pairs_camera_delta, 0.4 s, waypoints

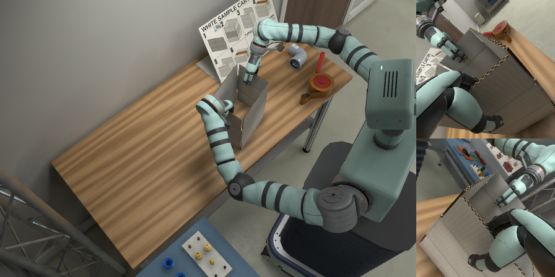R 178 -242 1519, 4 50 87, -54 74 -40, 35, tips 13 15 104, 18 63 105, 3 63 105. L 72 -83 1456, 4 50 87, -53 74 -40, 35, tips 13 -15 104, 18 -63 105, 3 -63 105. Base. Camera 1419, -4 -49 -87

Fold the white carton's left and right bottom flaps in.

R: position x=+0 y=-3 z=-6 rotation rx=-5.1 ry=-2.7 rz=+1.7 grip=-1 thumb thumb_x=+0 thumb_y=+0 thumb_z=+0 index index_x=+0 index_y=+0 index_z=+0 middle middle_x=-1 middle_y=+0 middle_z=+0 | L: position x=+0 y=-5 z=-8 rotation rx=+5.0 ry=+3.0 rz=-1.3 thumb thumb_x=+0 thumb_y=+0 thumb_z=+0 index index_x=+0 index_y=+0 index_z=+0 middle middle_x=-1 middle_y=+0 middle_z=+0 | base forward=+0 left=+0 turn_left=+0.0
